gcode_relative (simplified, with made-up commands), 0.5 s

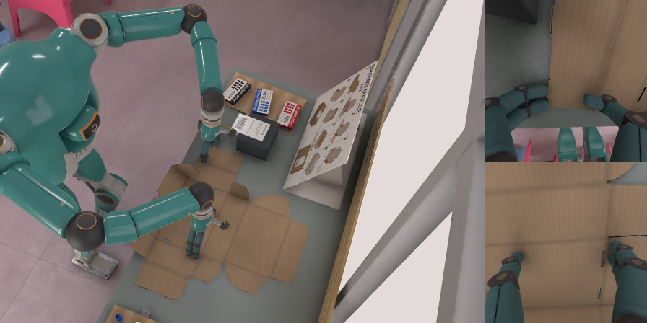R 565 -98 16, 1 0 -100, -1 -100 0, 126, tips 0 -76 145, 12 74 146, -12 74 146. L 462 189 3, 0 -13 -99, 8 -99 13, 46, tips 0 32 129, 12 -32 130, -12 -31 130. Base. Camera 813 -632 1358, -14 52 -84, 93 36 6

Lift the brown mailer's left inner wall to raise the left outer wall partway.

T1 G91 G1 X0.0 Y0.0 Z0.0 A0.0 B0.0 C0.0 S117.4
T1 M100 (middle) 0.0 0.1 1.3
T2 G91 G1 X0.7 Y-3.6 Z0.3 A0.0 B0.0 C0.0 S46.7
T2 M100 (index) 0.0 1.1 0.8
